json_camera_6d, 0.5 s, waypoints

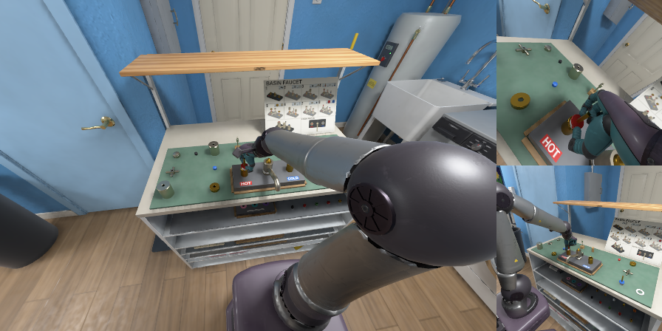R -14 2 678, -11 70 71, -46 -67 59, 13, tips 18 26 106, 17 65 108, 6 43 68, -10 42 60, -21 40 55. Base. Head -7 46. Camera 579, 0 -70 -72
{"arm": {"position": [-0.014, 0.002, 0.678], "rotation": [-0.881, 0.260, -0.394, -0.459, -0.666, 0.587], "gripper": 0.013, "thumb": [0.018, 0.026, 0.106], "index": [0.017, 0.065, 0.108], "middle": [0.006, 0.043, 0.068], "ring": [-0.010, 0.042, 0.060], "little": [-0.021, 0.040, 0.055]}, "base": [0.000, 0.000, 0.000], "head": [-0.130, 0.800]}

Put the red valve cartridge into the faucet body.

{"arm": {"position": [-0.014, 0.008, 0.684], "rotation": [-0.881, 0.260, -0.394, -0.459, -0.666, 0.587], "gripper": 0.010, "thumb": [0.017, 0.027, 0.106], "index": [0.019, 0.061, 0.107], "middle": [0.006, 0.043, 0.068], "ring": [-0.010, 0.042, 0.061], "little": [-0.021, 0.040, 0.054]}, "base": [0.000, 0.000, 0.000], "head": [-0.130, 0.800]}
